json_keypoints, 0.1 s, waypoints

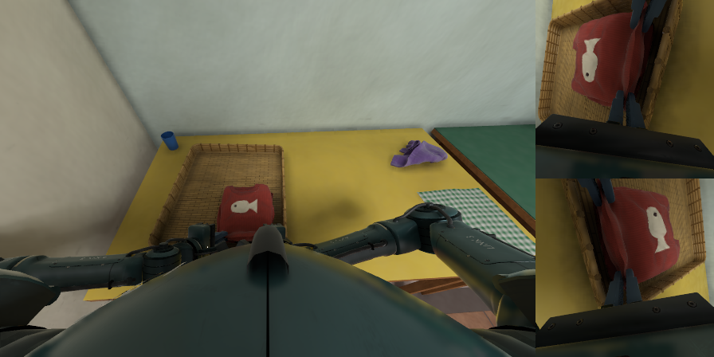R 323 10 58, 60 26 -75, 78 -2 62, 7. L 321 134 61, 58 -31 -75, -79 1 -61, 7. Base. Head 0 50. Camera 106 0 590, 64 0 -77, 0 -100 0
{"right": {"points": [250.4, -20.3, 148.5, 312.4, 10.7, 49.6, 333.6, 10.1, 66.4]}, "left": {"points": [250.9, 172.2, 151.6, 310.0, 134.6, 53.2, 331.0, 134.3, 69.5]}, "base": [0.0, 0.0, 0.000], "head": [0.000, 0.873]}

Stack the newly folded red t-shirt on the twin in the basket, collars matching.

{"right": {"points": [253.6, -21.1, 151.1, 311.5, 10.9, 49.6, 338.5, 10.0, 70.5]}, "left": {"points": [253.5, 172.1, 154.0, 309.2, 134.7, 53.1, 335.9, 134.3, 73.6]}, "base": [0.0, 0.1, -0.001], "head": [0.000, 0.870]}
